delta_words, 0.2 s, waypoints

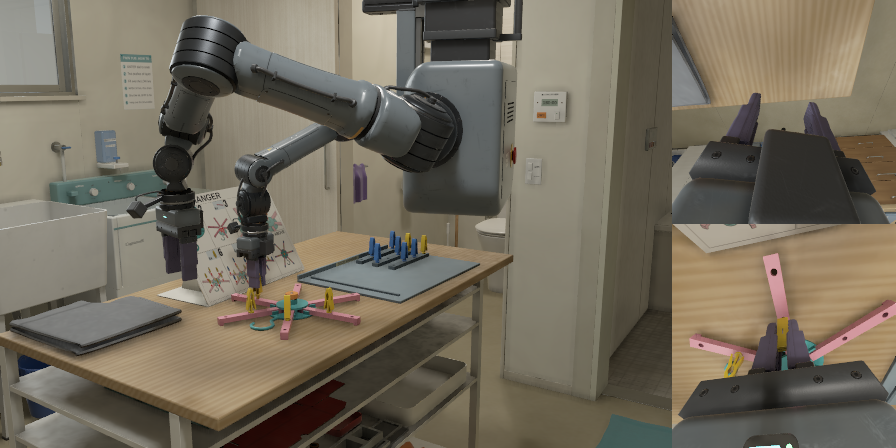R -208 479 1647, 1 100 0, 53 0 85, 14. L -302 335 1242, 1 100 0, 62 0 -78, 59. Base. Camera 542, 0 20 98, 100 1 0

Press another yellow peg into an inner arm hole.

R right 1 down 8 tipaway 0 close 14 L down 1 away 1 tipaway 0 B500500500
